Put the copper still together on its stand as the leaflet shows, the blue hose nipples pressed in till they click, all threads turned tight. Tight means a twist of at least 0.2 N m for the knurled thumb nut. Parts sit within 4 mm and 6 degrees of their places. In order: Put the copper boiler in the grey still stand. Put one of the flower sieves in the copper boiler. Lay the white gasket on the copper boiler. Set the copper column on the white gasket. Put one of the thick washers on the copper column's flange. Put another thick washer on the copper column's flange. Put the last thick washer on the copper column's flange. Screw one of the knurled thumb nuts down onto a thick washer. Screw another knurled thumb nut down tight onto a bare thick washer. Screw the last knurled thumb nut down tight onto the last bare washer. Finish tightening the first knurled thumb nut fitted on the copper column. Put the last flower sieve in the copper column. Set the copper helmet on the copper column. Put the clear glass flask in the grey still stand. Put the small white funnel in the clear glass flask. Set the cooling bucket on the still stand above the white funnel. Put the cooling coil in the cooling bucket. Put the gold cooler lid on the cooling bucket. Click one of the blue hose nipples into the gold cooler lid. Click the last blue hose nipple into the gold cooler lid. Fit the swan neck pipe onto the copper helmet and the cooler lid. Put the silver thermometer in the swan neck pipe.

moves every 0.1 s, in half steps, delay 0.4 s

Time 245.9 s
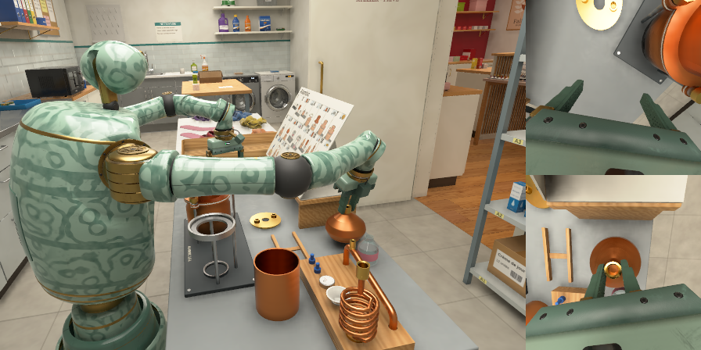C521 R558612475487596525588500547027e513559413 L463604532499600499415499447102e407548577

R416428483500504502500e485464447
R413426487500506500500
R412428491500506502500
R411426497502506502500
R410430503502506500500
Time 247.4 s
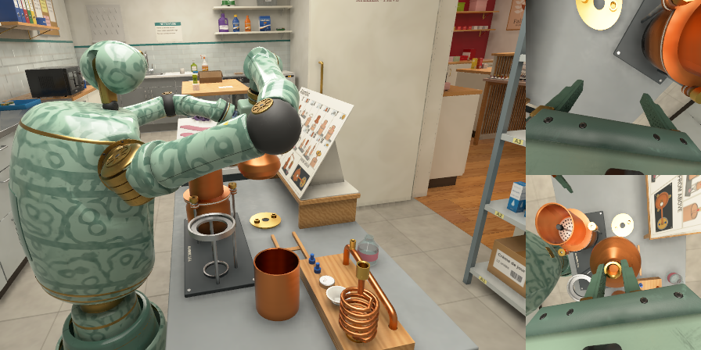C521 R494561475491596527595500531027e506528390 L463604532499600499415499447102e407548577

R427512558502506500500
R443518547
R464512532500502500500
R481506517
hold
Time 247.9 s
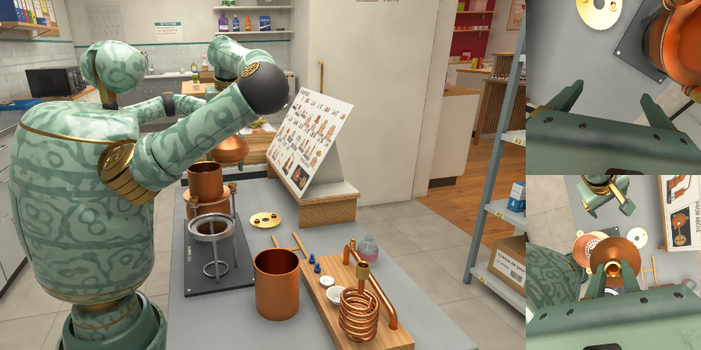C521 R472555490493596528597500525027e502515406 L463604532500600499415499447102e407548577

hold
hold
hold
hold
hold
R485500495502500500500
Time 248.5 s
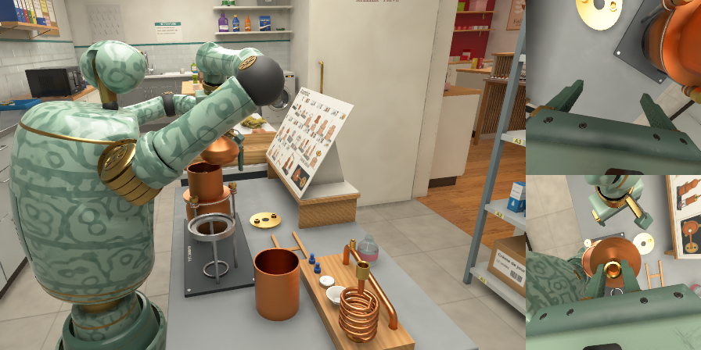C521 R466558495494596528597500524027e500512415 L463604532500600499415499447102e407548577

R469504493
R455504490
R453504490
R457506491
R467508490
R483508495
R492510497502500500500
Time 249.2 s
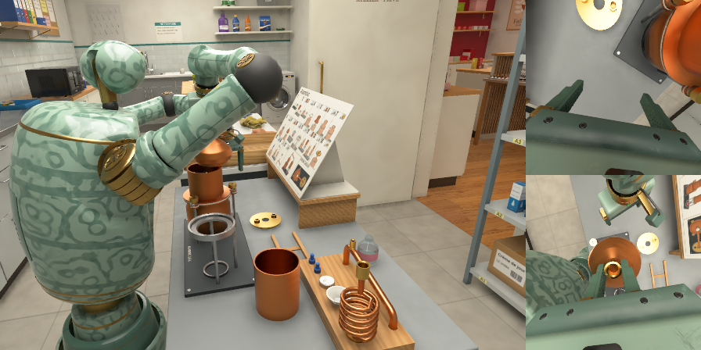C521 R459559494493596529597500524027e499511416 L463604532500600499415499447102e407548577

R498512500
R500512498
R500514498
R498514500
R498510500
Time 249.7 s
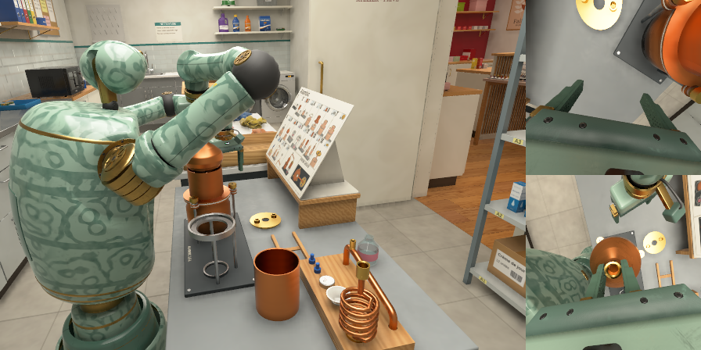C521 R454562493493595530597499523027e498510418 L463604532500600499415499447102e407548577

hold
hold
hold
hold
R498502500500500500518
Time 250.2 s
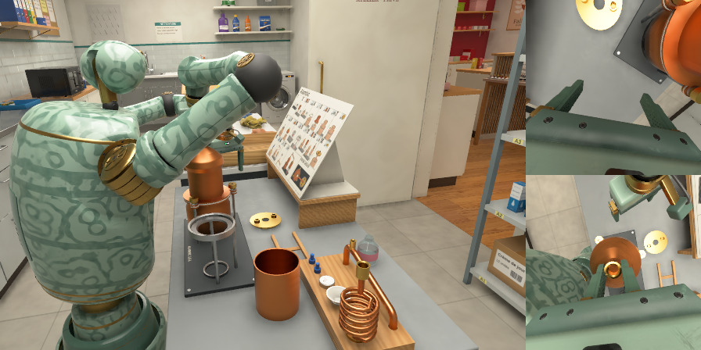C521 R454566493493595529597499523027e499511418 L463604532500600499415499447102e407548577

hold
hold
hold
R500488498
R500468498
R507450497
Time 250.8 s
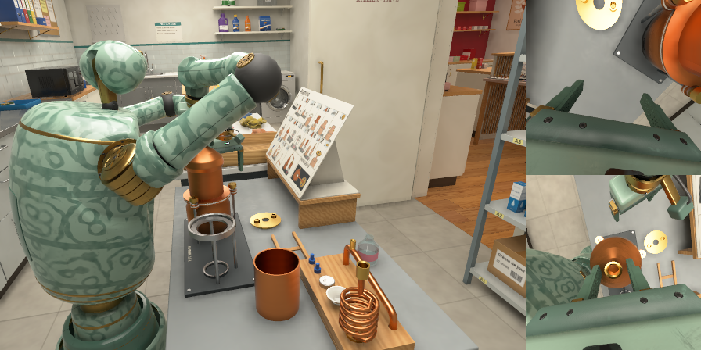C521 R454566493493595529597500524045e499511419 L463604532500600499415499447102e407548577

R517438493498500500500
R541450485496500499500
R572476474494500499500
R593506467494502499500
R604526463492502499500
R604536463492500497500
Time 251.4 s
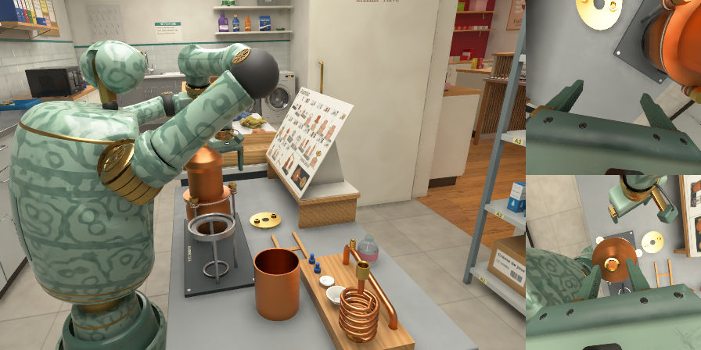C521 R455557492493596529597500524045e497509416 L463604532500600499415499447102e407548577

R606542462490500496500
R604546461492500497500
R604548463492502497500
R604550463492500497500
R602554463490500496500
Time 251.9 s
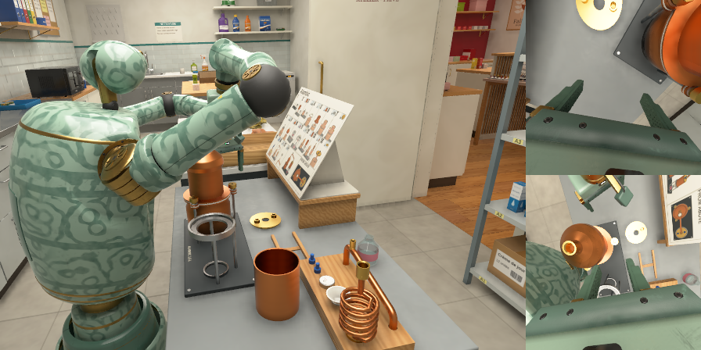C521 R478558484494597524597500523045e503517404 L463604532500600499415499447102e407548577

R602556463490500496500
R600558464492502497500
R597560466492502497500
R597564466493502495500
R593564467493500495500
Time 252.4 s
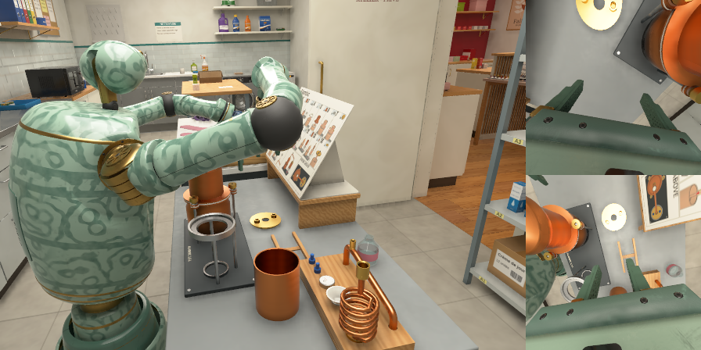C521 R505571475495598517597501524045e507529395 L463604532500600499415499447102e407548577

R593566467492500497500e508532503
R591566467492500497500
R593568467495500495500
R591568467495500495500
R591570467493502495500
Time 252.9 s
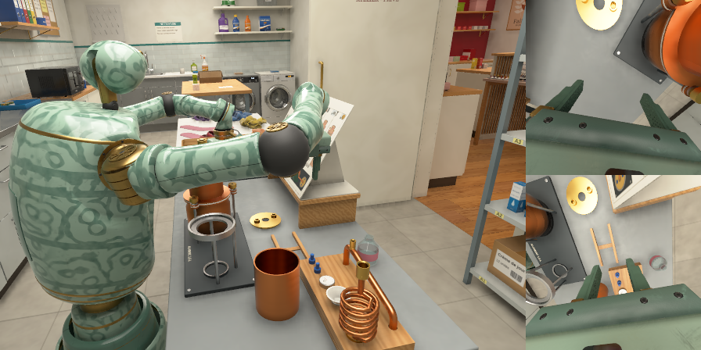C521 R530586466497599510597501523045e510540392 L463604532500600499415499447102e407548577

R589572469492500497500
R586570470492500497500
R571558476
R552544483497500495500
R532528489
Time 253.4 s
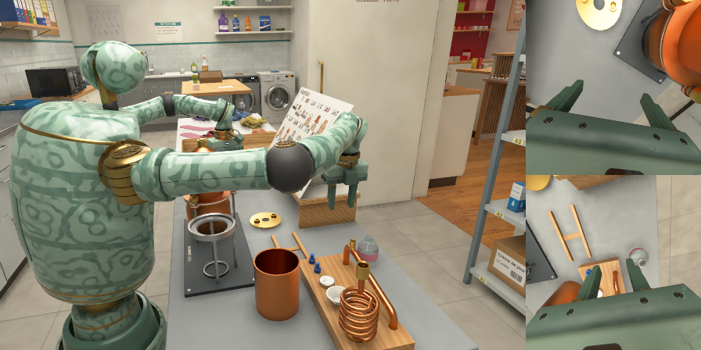C521 R553604457498600504597501523045e512549396 L463604532500600499415499447102e407548577

R515512496499500496500
hold
R500498500
hold
hold
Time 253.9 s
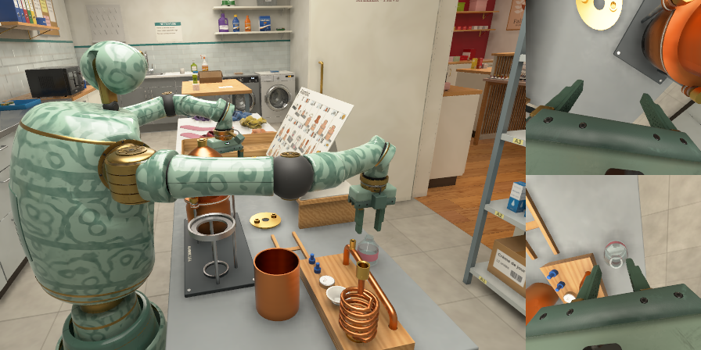C521 R570617451499600500597501523045e514557406 L463604532500600499415499447102e407548577

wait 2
R500512500
R500526500498500500500
R500530500
R500524500
R498514500
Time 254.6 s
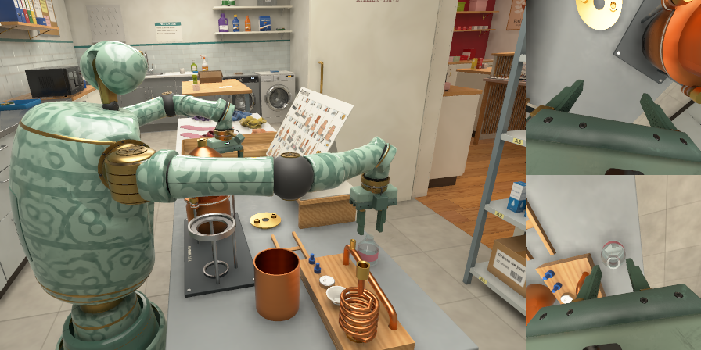C521 R570618451500600500597500523045e514557407 L463604532500600499415499447102e407548577

hold
hold
hold
R500498498500500500460
R500498498500500500460
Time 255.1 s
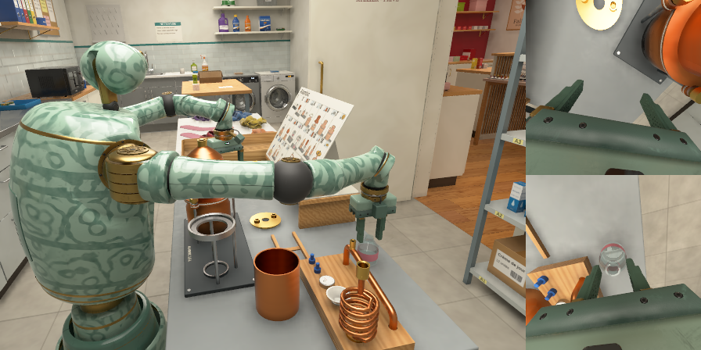C521 R570624451500600499597500523045e514561408 L463604532500600499415499447102e407548577

R498498500500500500469
hold
hold
hold
hold
